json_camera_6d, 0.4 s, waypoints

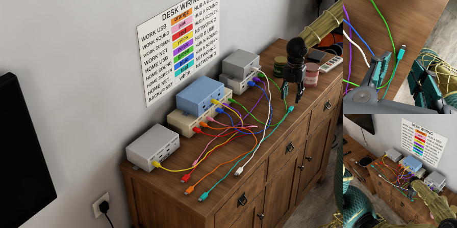R 519 -81 1870, 7 80 60, 84 28 -47, 50. Camera 1211, -6 -78 -62
{"arm": {"position": [0.519, -0.081, 1.870], "rotation": [0.546, -0.534, 0.646, 0.835, 0.283, -0.472], "gripper": 0.050}}

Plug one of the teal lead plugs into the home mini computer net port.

{"arm": {"position": [0.520, -0.080, 1.871], "rotation": [0.551, -0.531, 0.644, 0.832, 0.285, -0.476], "gripper": 0.050}}
